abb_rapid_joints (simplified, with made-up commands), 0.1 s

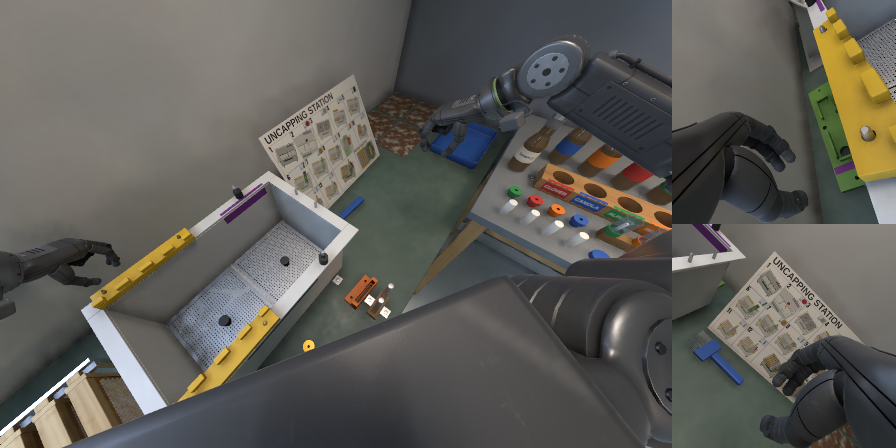R joints 114 94 -102 118 101 -64 -11, 422 -359 295, 0 0 -100, 82 58 0, 27, tips 12 19 104, 20 59 105, 5 59 105, -8 34 56, -18 33 50. L joints 52 95 -64 119 95 -42 -14, 422 358 192, 0 0 -100, -82 57 0, 27, tips 12 -20 105, 20 -59 105, 5 -59 105, -8 -34 56, -17 -33 50. Torso joints 685. Base. Head -19 57. Camera 118 -23 615, 51 -18 -84, -33 -94 0
T_ROB_R: MoveAbsJ [113.9,94.3,-102.5,118.4,101.0,-64.4,-11.4], v10, fine, tool0;
T_ROB_R: g_MoveTo 27.4;
T_ROB_R: Set_thumb [12.4,19.1,104.1];
T_ROB_R: Set_index [20.3,58.9,104.9];
T_ROB_R: Set_middle [5.2,59.3,105.3];
T_ROB_R: Set_ring [-8.4,33.8,55.5];
T_ROB_R: Set_little [-18.4,32.9,49.6];
T_ROB_L: MoveAbsJ [52.3,95.0,-64.0,119.1,95.4,-41.9,-13.9], v10, fine, tool0;
T_ROB_L: g_MoveTo 27.0;
T_ROB_L: Set_thumb [12.5,-19.7,104.6];
T_ROB_L: Set_index [20.1,-59.3,105.1];
T_ROB_L: Set_middle [5.1,-59.4,105.2];
T_ROB_L: Set_ring [-8.0,-33.7,55.5];
T_ROB_L: Set_little [-17.5,-33.1,49.9];
Set_torso [684.9];
Set_base [0.0,0.0,0.0];
Set_head [-19.3,57.2];

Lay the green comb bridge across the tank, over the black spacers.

T_ROB_R: Set_thumb [12.5,18.8,104.1];
T_ROB_R: Set_index [20.3,58.3,105.0];
T_ROB_R: Set_middle [5.1,59.0,105.3];
T_ROB_R: Set_ring [-8.4,33.8,55.6];
T_ROB_R: Set_little [-18.2,32.9,49.4];
T_ROB_L: MoveAbsJ [51.7,95.1,-65.2,118.8,98.1,-38.7,-17.8], v50, fine, tool0;
T_ROB_L: g_MoveTo 23.4;
T_ROB_L: Set_thumb [12.5,-22.7,104.6];
T_ROB_L: Set_index [20.1,-57.3,105.1];
T_ROB_L: Set_middle [5.1,-56.4,105.2];
T_ROB_L: Set_ring [-8.1,-33.8,54.9];
T_ROB_L: Set_little [-17.8,-33.1,49.4];
Set_base [0.0,-0.1,0.0];
